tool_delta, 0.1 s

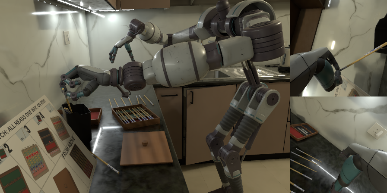R -164 218 1689, 0 100 0, -98 0 -18, 119, tips 21 -14 152, 30 130 154, 6 130 154. L -289 208 804, -74 43 -51, 66 60 -45, 0, tips 25 -47 133, 27 -68 135, 9 -55 85. Base. Camera 1284, -1 28 96, 100 4 0

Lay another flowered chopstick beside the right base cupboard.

R500499500i500500500m500500500 L454499496488498498501t500499499i500502499m500500500 B500500500
